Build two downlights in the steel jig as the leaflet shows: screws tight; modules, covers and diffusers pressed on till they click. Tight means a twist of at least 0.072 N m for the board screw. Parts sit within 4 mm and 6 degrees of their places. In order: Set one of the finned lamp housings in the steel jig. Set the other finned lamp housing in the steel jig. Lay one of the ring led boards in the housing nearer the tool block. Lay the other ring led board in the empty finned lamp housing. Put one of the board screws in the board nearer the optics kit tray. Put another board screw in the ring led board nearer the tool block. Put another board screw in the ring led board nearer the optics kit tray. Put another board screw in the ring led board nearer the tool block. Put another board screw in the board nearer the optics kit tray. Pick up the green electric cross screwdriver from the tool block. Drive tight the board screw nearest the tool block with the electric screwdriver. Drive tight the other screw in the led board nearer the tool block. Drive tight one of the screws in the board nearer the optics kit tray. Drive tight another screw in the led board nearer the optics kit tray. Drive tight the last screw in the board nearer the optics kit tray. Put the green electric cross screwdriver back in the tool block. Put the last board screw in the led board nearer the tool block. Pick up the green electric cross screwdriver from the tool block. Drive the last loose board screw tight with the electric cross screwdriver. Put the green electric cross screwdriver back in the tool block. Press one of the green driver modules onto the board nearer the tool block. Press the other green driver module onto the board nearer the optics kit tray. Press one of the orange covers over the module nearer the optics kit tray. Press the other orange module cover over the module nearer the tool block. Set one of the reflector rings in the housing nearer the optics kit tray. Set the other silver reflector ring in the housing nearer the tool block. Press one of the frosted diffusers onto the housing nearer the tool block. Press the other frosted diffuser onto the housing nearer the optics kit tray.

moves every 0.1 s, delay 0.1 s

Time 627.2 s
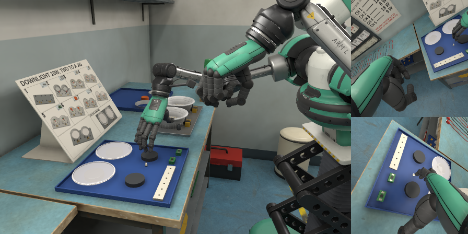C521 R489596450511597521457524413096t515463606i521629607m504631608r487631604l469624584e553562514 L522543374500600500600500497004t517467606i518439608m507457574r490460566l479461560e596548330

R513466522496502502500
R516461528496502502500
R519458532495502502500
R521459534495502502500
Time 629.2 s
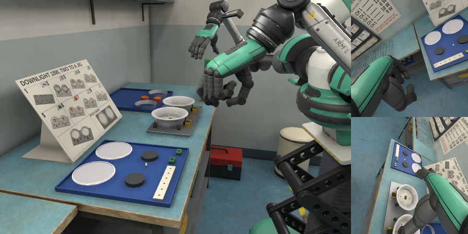C521 R534541525500600500445500417096t515463606i521629607m504631608r487631604l469624584e596551577 L522543374500600500600500497004t517467606i518439608m507457574r490460566l479461560e596548330

hold
hold
R500499500
hold
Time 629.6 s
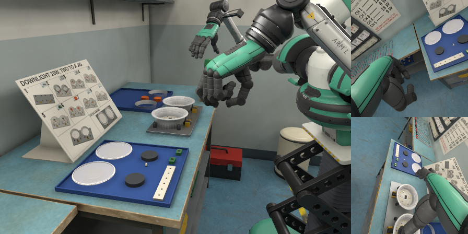C521 R534541526500600500445500417096t515463606i521629607m504631608r487631604l469624584e597550578 L522543374500600500600500497004t517467606i518439608m507457574r490460566l479461560e596548330

B501497499
B502488495
B504476488
B507463481
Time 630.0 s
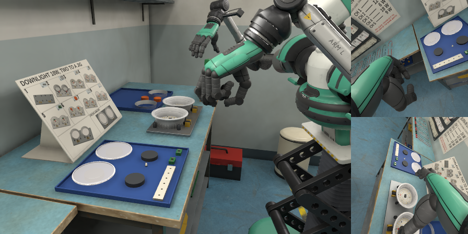C521 R534541529500600500444500417096t515463606i521629607m504631608r487631604l469624584e597550580 L521543377500600501600500496004t517467606i518439608m507457574r490460566l479461560e595548332

B509452476
B510444472
B510439469
B511436468
